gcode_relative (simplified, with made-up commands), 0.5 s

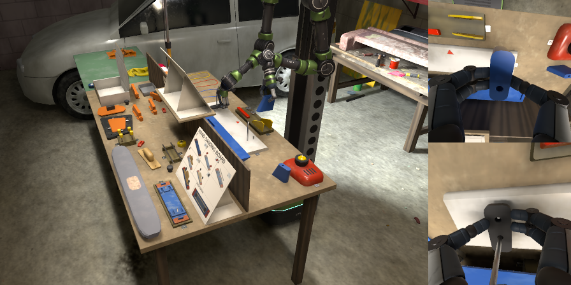R 396 -219 19, 2 -14 -99, 0 99 -14, 31, tips 0 -24 128, 12 24 130, -12 24 130. L 327 232 244, 7 0 -100, 0 100 0, 22, tips 0 19 129, 12 -20 130, -12 -20 130. Base. Camera 1313 1790 1154, -33 -77 -54, -92 40 -1

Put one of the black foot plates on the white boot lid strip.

T1 G91 G1 X0.7 Y-0.2 Z-11.2 A0.0 B0.0 C0.0 S15.8
T2 G91 G1 X0.0 Y0.0 Z0.0 A0.0 B0.0 C0.0 S6.8
